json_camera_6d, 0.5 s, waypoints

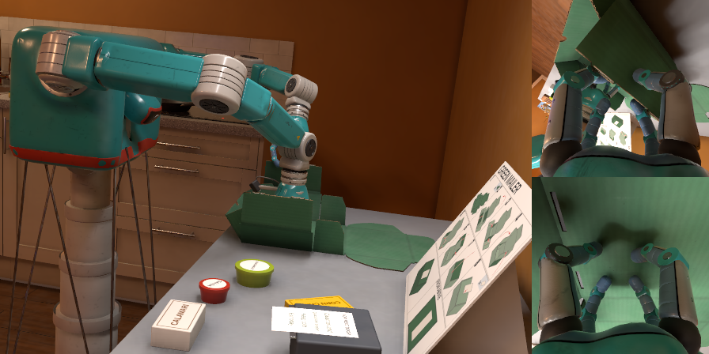R 50 136 1414, -10 97 20, 80 -4 60, 47, tips 0 -36 122, 25 0 121, 0 25 120, -26 0 121. L 61 -34 1565, -16 94 -30, 8 32 95, 43, tips 0 29 123, 27 0 123, 0 -28 123, -27 0 123. Base. Camera 433, 9 -97 -21
{"right": {"position": [0.050, 0.136, 1.414], "rotation": [-0.589, -0.221, 0.777, 0.802, -0.039, 0.596], "gripper": 0.047, "thumb": [0.000, -0.036, 0.122], "index": [0.025, 0.000, 0.121], "middle": [0.000, 0.025, 0.120], "ring": [-0.026, 0.000, 0.121]}, "left": {"position": [0.061, -0.034, 1.565], "rotation": [-0.984, -0.127, 0.126, 0.080, 0.316, 0.945], "gripper": 0.043, "thumb": [0.000, 0.029, 0.123], "index": [0.027, 0.000, 0.123], "middle": [0.000, -0.028, 0.123], "ring": [-0.027, 0.000, 0.123]}, "base": [0.000, 0.000, 0.000]}

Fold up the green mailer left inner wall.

{"right": {"position": [0.049, 0.153, 1.418], "rotation": [-0.591, -0.224, 0.775, 0.802, -0.060, 0.594], "gripper": 0.054, "thumb": [0.000, -0.034, 0.123], "index": [0.033, 0.000, 0.123], "middle": [0.000, 0.033, 0.122], "ring": [-0.033, 0.000, 0.123]}, "left": {"position": [0.045, 0.017, 1.470], "rotation": [-0.984, -0.127, 0.125, 0.079, 0.317, 0.945], "gripper": 0.040, "thumb": [0.000, 0.025, 0.123], "index": [0.027, 0.000, 0.123], "middle": [0.000, -0.027, 0.123], "ring": [-0.027, 0.000, 0.123]}, "base": [0.000, 0.000, 0.000]}
